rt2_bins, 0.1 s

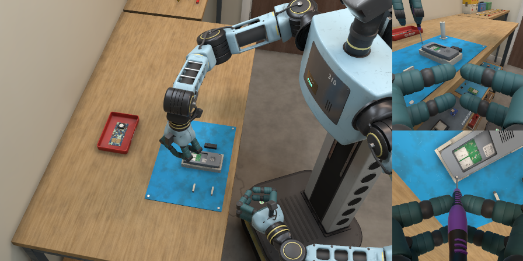R 519 -37 82, 2 2 -100, -53 85 1, 3, tips 18 -10 107, 19 9 107, -19 5 109, -19 -4 109. L 375 142 76, 11 -99 -12, -99 -11 0, 3, tips 19 10 109, 19 -10 109, -19 -10 109, -19 10 109. Base. Camera 707 680 1135, -19 -59 -79, -95 31 0

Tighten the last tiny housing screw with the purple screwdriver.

0 125 129 129 129 128 172 255 128 128 128 128 128 128 128 128 128 128 128 128 128 128 128 128 128 128 248 128 128 128 128 128 128 128 128 128 128 128 128 128 128 128
